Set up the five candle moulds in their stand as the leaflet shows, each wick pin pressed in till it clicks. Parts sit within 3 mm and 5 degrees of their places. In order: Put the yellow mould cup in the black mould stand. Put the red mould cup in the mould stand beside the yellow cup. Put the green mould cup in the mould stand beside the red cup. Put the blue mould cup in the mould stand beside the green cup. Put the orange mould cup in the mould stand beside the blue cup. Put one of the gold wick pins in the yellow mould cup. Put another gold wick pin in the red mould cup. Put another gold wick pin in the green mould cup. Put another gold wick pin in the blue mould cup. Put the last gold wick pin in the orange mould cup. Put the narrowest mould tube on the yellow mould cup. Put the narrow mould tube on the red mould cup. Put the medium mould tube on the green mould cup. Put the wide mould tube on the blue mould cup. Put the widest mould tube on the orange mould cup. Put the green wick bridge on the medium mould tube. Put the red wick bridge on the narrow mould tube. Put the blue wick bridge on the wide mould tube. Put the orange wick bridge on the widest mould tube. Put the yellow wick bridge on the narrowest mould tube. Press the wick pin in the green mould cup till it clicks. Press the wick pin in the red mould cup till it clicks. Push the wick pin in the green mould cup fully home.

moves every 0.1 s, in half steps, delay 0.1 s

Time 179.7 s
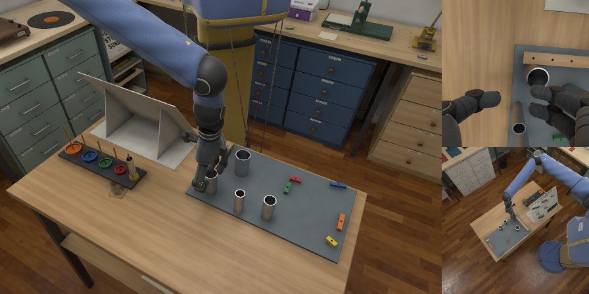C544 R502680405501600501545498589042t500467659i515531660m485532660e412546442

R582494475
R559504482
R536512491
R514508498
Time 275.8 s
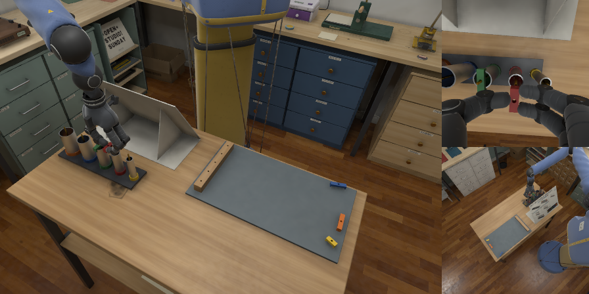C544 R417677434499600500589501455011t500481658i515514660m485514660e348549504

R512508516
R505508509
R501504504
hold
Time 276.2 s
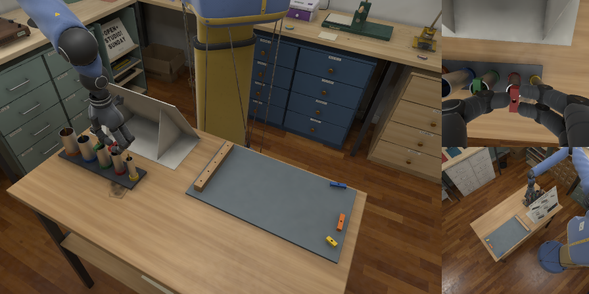C544 R419679437499600501589501455011t500481658i515514660m485514660e348549504

hold
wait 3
R499496504
hold
hold
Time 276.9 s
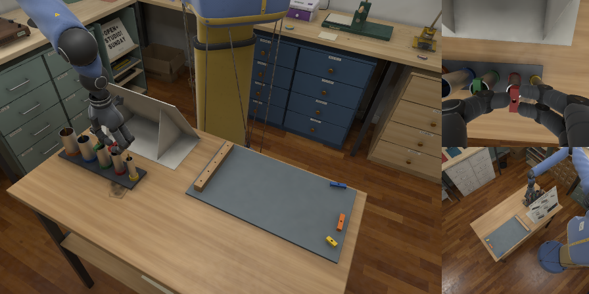C544 R419679437499600501589501455011t500481658i515514660m485514660e348549504

hold
R502498502
R502500502
R502502502
R502502502
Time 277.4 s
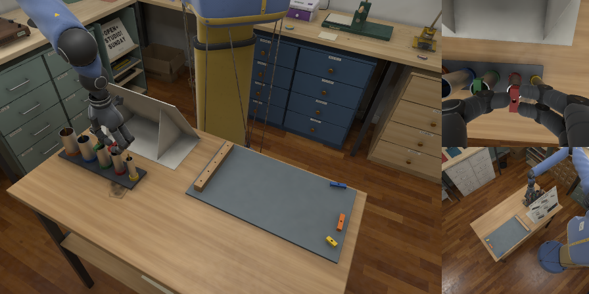C544 R419680437499600501589501455011t500481658i515514660m485514660e348550504

R502504502
R502504502
hold
hold
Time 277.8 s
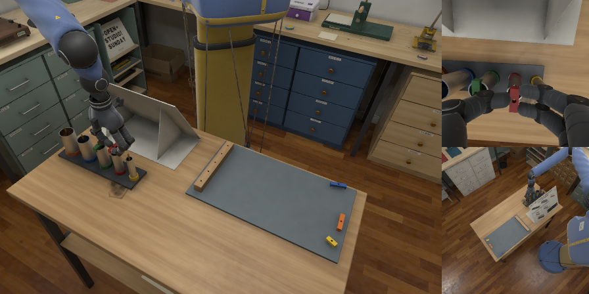C544 R419681437499600501589501455011t500481658i515514660m485514660e348550503

hold
R502508502
R502520502
R501518504
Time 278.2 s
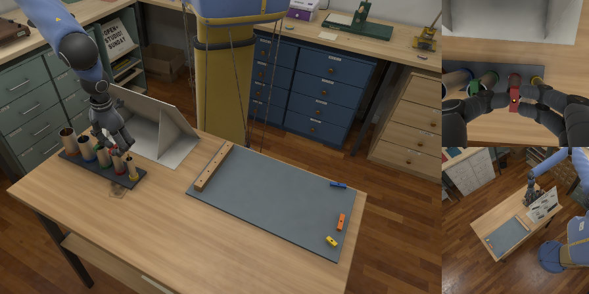C544 R419683437499600501589501455011t500481658i515514660m485514660e348550503

R501510504
R502504502
hold
Rt500504498
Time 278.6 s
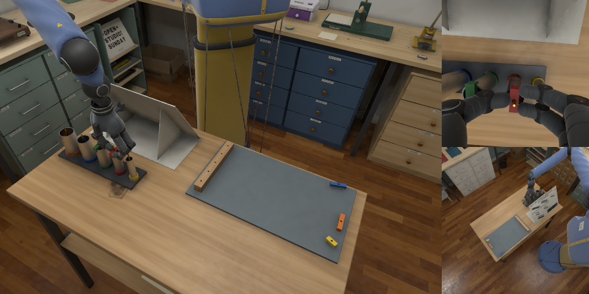C544 R419686437499600501589501455011t500481658i515514660m485514660e349551502

hold
Rt500503498
Rt500501500i500499500m500499500
R501496504t500499500i500501500m500501500
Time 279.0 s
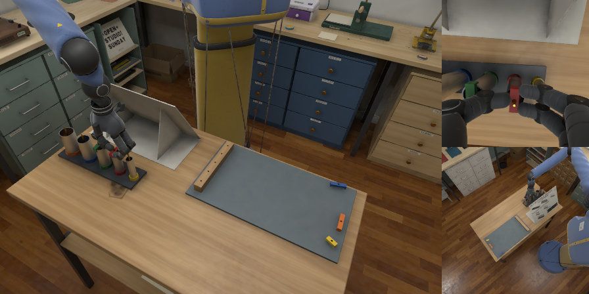C544 R419686437499600501589501455010t500482658i515514660m485514660e349551502

Rt500497500i500502500m500502500
Rt500496500i500504500m500504500
Rt500497500
Rt500499500
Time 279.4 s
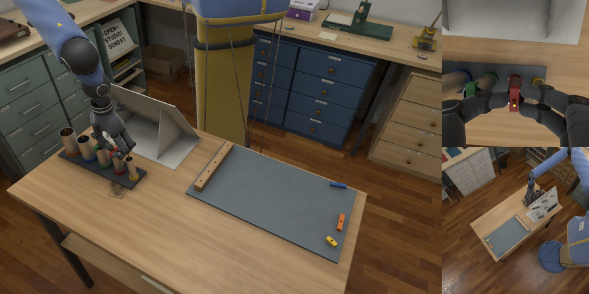C544 R419686437499600501589501455016t500478658i515517660m485517660e349551502

hold
Rt500501500
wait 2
R502496502
R502492502
R502478502i500501500m500501500
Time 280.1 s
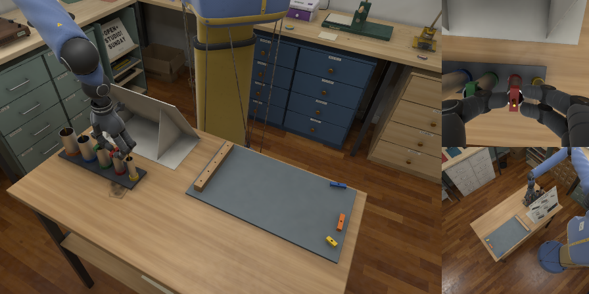C544 R419686437499600501589501455018t500478658i515518660m485518660e349551502

R504458503
R508438503m500501500
R518426502500498500500
R548432501502490500500
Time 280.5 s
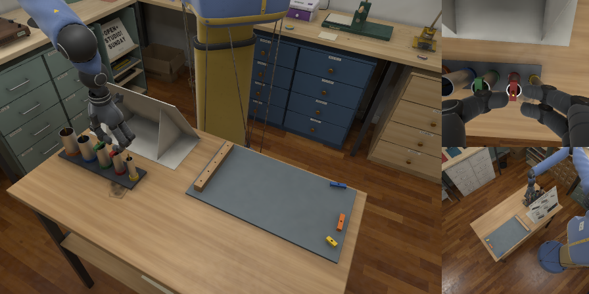C544 R420675437500600500589500455018t500478658i515519660m485519660e347549505

R579444497502484502500e528486445
R602462494502482502500e542488427
R608480493502480500500e549492420
R608494495500476500500
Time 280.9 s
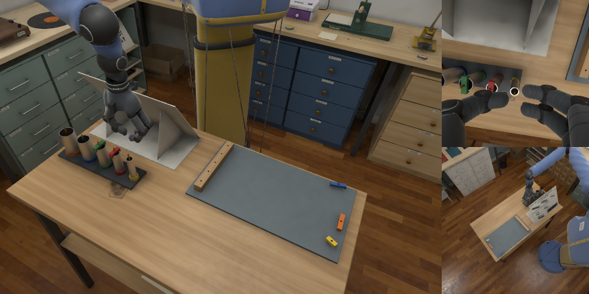C544 R438665436499600501594501466019t500478658i515519660m485519660e353547495

R605500497500476500500
R607504499500474500500
R607504499500472500500e570500421
R607502497500472498500
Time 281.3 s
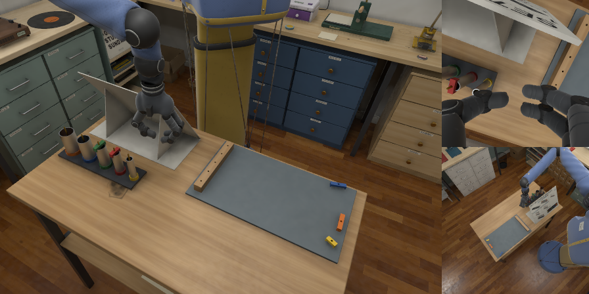C544 R461666434498600500599502485019t500478658i515519660m485519660e367547476

R607502497500470498500
R609504497500468498500e583492429
R607504497500468500500e591474428
R606502495498468500500e590480436
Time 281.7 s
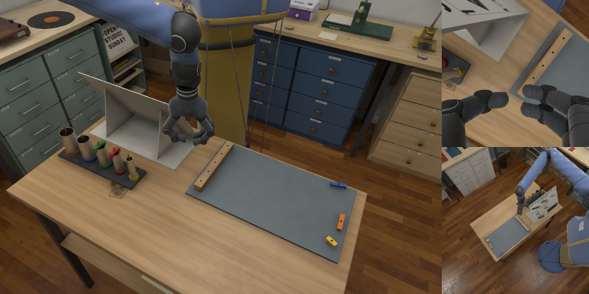C544 R485667433499600501600501509019t500478658i515519660m485519660e386546458

R607504497498466498500e586500445
R605504498500466498500
R605504497500466498500
R607502497500466500500
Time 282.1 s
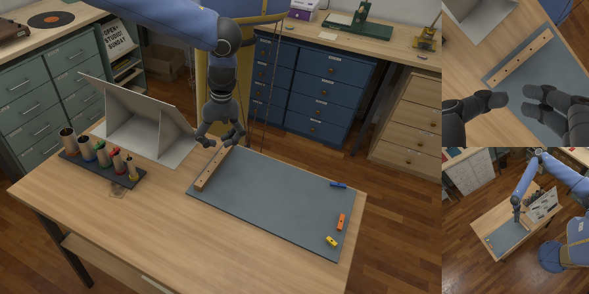C544 R509669431499600500594501534019t500478658i515519660m485519660e407544444

R605504497498466500500
R607504497498464498500e596498465
R605504497500466498500e597494469
R607504497500466500500
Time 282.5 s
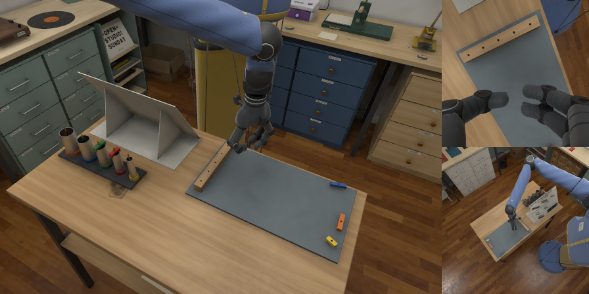C544 R533670430499600500581500558019t500478658i515519660m485519660e431544435

R605506498498466500500
R606502495498468498500
R605502497498470498500e597502487
R604504496498470498500
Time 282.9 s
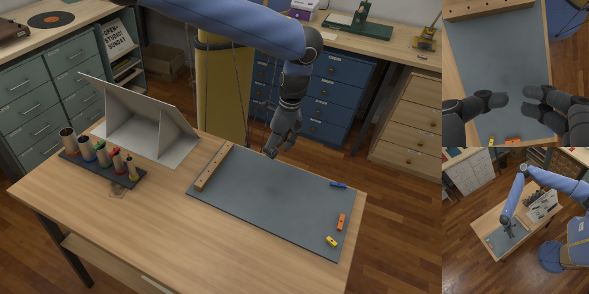C544 R556672428499600501564500577019t500478658i515519660m485519660e454545430

R605502497498470500500
R607504497498472500500
R607506497500474498500e600508504
R604512496500476498500e600508508
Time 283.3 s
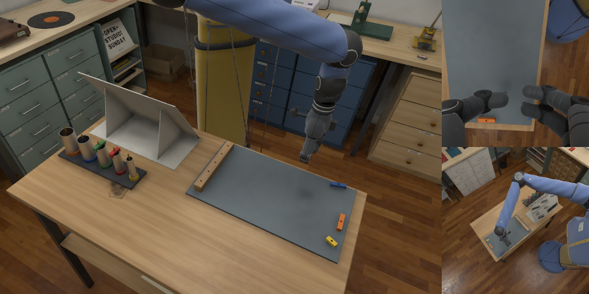C544 R580674427499600501545500589019t500478658i515519660m485519660e478546429

R604518496498476498500e601516512
R597534497496478499500e600528518
R587548498498480500500e596536521
R567568499498484498500e574548520
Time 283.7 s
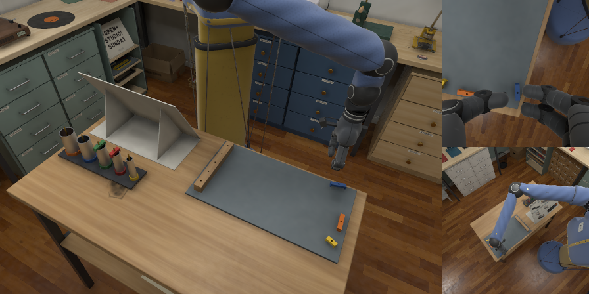C544 R602680426499600501528500596019t500478658i515519660m485519660e501548432

R542578500498488498500
R520568501
R506552503
R498528502
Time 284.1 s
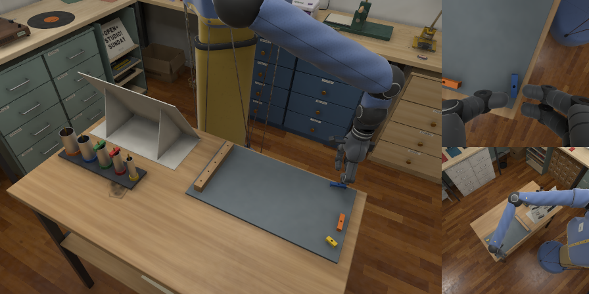C544 R611696425499600501521499598019t500478658i515519660m485519660e514559436

hold
R500498502498500500500
hold
hold
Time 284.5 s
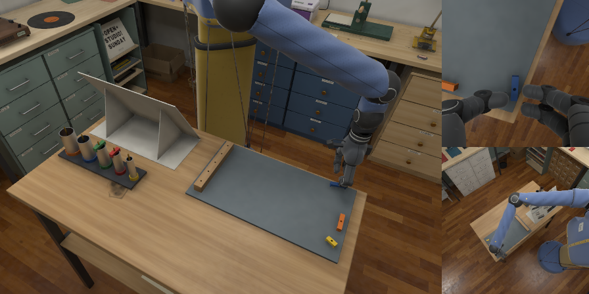C544 R611698425500600500521500598019t500478658i515519660m485519660e515561436

hold
hold
R500500502
hold
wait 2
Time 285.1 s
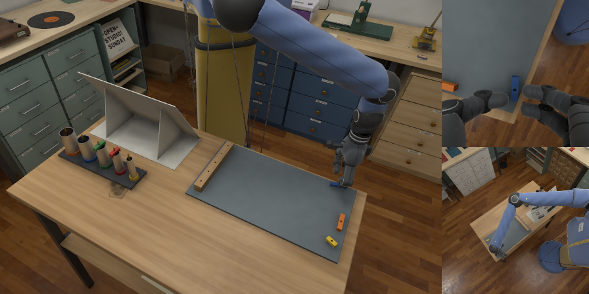C544 R610699425500600500521500598019t500478658i515519660m485519660e515561436

Rt500497500i500504500m500504500
hold
Rt500497500
hold
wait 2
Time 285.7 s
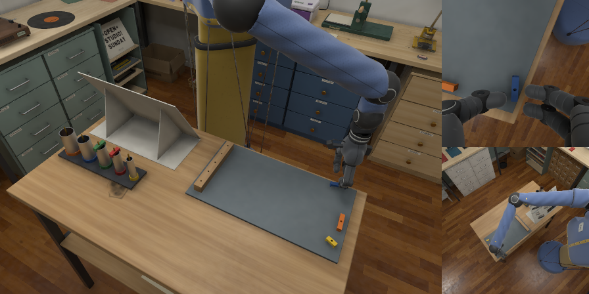C544 R610699425500600500521500598026t500475658i515523660m485523660e515561436

R500506502
R500522502
R502536502500498500500
R502540502
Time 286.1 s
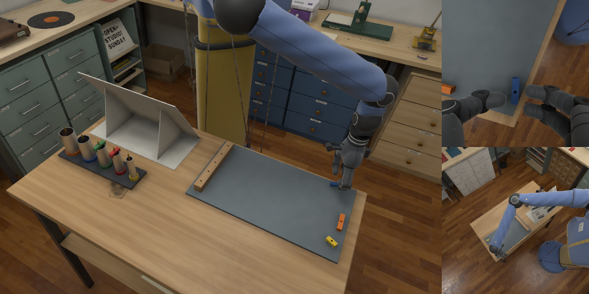C544 R610702425500600500521500598026t500475658i515523660m485523660e515563436

R502534502
R501524504
R501514504
hold
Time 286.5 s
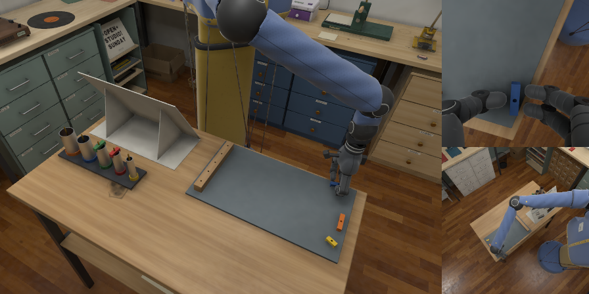C544 R610710425500600500520500598026t500475658i515523660m485523660e516569438

hold
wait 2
Rt500506500i500495500m500496500
Rm500495500
Rt500506500i500495500m500495500
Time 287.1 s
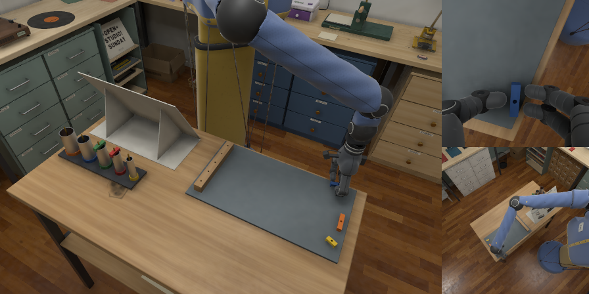C544 R610710425500600500520500598024t500476658i515522660m485523660e517569438

Ri500495500m500495500
Rt500502500i500496500m500495500
Rt500502500
Rt500503498i500496498m500497498
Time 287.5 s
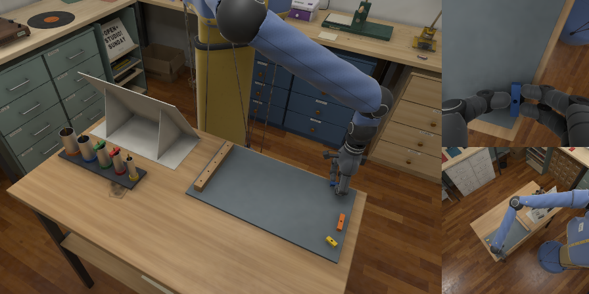C544 R610710425500600500520500598013t500482659i515516661m485517660e516569438

Rt500508495i500493496m500494496
Rt500509494i500492495m500493495
Rt500507496i500494497m500494497
R500496502t500507497i500493497m500493498
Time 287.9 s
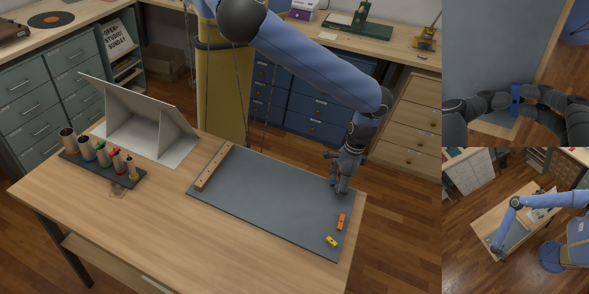C544 R610710425500600500520500598009t500483657i515515659m485515659e516569438

R490484503t500506497m500494498
R475472503500498500500i500494498e479478489
R449470503500494500500t500505498i500495498m500495498e454472481
R421476505500492500500t500504498e431476476
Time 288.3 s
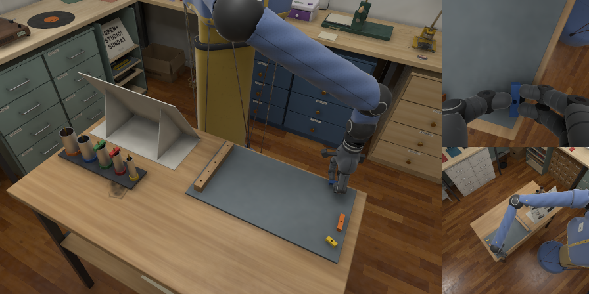C544 R608707425500600500519500598009t500483657i515515660m485515660e513566436

R404480505500490500500i500496498m500496498e414474476
R398478504500488500500t500503498
R396478504502486500500i500497499m500497499
R398476504502486502500t500503499
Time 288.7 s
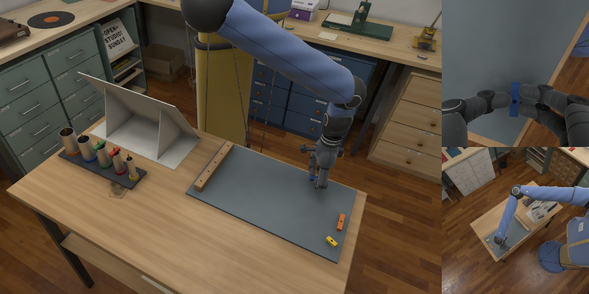C544 R587702426501600499512501599010t500483658i515515660m485515660e494559431

R398476506502486502500
R396476504502484502500e406468495
R396478504502482500500e411466498
R398478504500482500500
